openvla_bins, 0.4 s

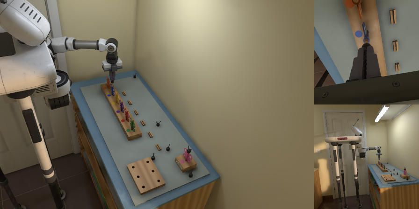R -274 -161 1586, -10 75 65, 89 -23 40, 3. Base. Camera 1117, 9 -75 -66

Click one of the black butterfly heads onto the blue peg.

127 134 134 128 128 128 1 128 128 128
